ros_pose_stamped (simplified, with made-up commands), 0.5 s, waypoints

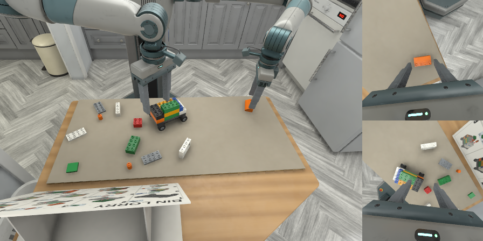R 580 72 145, 0 0 -100, 68 -74 0, 76. L 470 471 55, 0 0 -100, -95 32 0, 76. Base. Camera 1064 92 594, -67 9 -74, 8 100 5
right_pose: {position: {x: 0.5796, y: 0.0723, z: 0.1447}, orientation: {x: -0.932, y: -0.362, z: -0.001, w: 0.000}}
right_gripper: {position: 0.0763}
left_pose: {position: {x: 0.4701, y: 0.4709, z: 0.0552}, orientation: {x: -0.584, y: 0.812, z: 0.000, w: 0.001}}
left_gripper: {position: 0.0763}
base: {forward: 0.0000, left: 0.0000, turn_left: 0.000}

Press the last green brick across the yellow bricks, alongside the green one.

right_pose: {position: {x: 0.6533, y: -0.0129, z: 0.0779}, orientation: {x: -0.800, y: -0.600, z: 0.001, w: -0.002}}
left_pose: {position: {x: 0.4703, y: 0.4706, z: 0.0552}, orientation: {x: -0.584, y: 0.812, z: 0.001, w: 0.001}}
base: {forward: 0.0001, left: 0.0000, turn_left: 0.000}
